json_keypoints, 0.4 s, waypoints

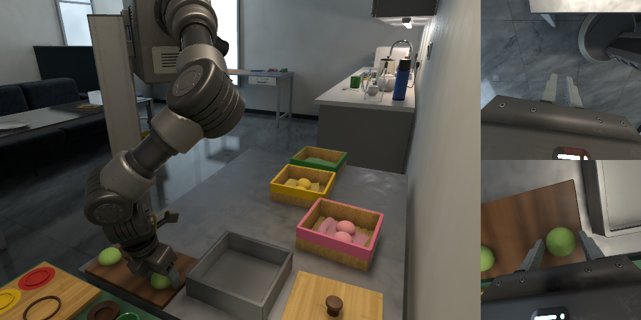R -91 -496 30, 26 22 -94, 64 -77 0, 67. L 329 330 222, -1 0 -100, -90 -44 1, 16. Base. Camera -142 -1082 548, 36 85 -38, 92 -40 -1
{"right": {"points": [-122.5, -522.5, 143.0, -118.6, -463.1, 30.2, -63.2, -529.6, 30.3]}, "left": {"points": [329.4, 330.2, 341.7, 312.2, 322.0, 221.8, 345.0, 337.9, 221.6]}, "base": [0.0, 0.0, 0.000]}

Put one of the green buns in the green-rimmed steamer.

{"right": {"points": [-122.3, -522.4, 143.0, -117.6, -464.3, 30.1, -64.1, -528.5, 30.2]}, "left": {"points": [329.7, 330.1, 341.6, 312.5, 321.9, 221.8, 345.2, 337.9, 221.5]}, "base": [0.0, -0.2, 0.000]}
